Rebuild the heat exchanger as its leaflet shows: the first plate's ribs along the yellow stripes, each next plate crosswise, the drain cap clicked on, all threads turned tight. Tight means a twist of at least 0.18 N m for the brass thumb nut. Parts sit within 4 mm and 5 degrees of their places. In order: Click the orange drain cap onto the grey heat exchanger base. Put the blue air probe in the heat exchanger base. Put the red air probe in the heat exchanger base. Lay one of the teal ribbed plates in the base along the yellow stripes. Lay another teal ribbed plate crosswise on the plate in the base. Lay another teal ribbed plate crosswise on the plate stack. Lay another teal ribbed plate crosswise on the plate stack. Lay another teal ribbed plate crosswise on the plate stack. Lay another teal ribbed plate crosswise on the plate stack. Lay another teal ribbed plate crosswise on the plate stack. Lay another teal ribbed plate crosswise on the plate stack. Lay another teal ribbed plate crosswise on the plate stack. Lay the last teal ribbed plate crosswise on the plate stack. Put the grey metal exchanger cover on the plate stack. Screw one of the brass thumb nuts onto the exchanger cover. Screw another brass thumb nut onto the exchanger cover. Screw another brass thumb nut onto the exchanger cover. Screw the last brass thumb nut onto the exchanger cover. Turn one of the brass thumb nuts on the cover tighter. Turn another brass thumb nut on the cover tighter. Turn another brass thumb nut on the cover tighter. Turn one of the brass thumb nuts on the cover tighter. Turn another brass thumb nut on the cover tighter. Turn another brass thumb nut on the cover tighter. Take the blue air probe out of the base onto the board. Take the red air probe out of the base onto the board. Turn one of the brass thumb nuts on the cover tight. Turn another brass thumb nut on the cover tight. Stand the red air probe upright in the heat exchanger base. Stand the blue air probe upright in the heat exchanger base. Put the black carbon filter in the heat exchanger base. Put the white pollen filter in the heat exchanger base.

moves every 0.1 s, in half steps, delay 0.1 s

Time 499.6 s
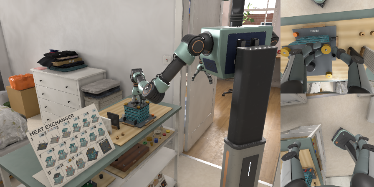C520 R622634690501600499579499439126t500420643i512578644m488579644e650599620 L491651609500600500432500427027t500521644i512476646m488479645e515601533

L523458528500422500500t500503501m500499501
L533474538500400500500m500498501
L536488543500390500500
L536492543500388500500
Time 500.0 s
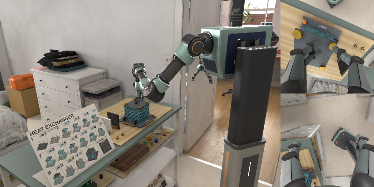C520 R622634690501600499579499439126t500420643i512578644m488579644e650599620 L495644615500600500479500402030t500524645i512476646m488477646e517603540

L534494542500388500500t500501500i500499500
L534494542500386500500
L534502540500388500500
L534512540500388500500
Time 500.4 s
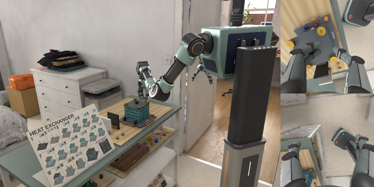C520 R622634690501600499579499439126t500420643i512578644m488579644e650599620 L502643624500600500559500419031t500525645i512476647m488477646e526607552

L530526533500400500500
L518538520500426502500
L508538508502456502500
L504528501502482500500
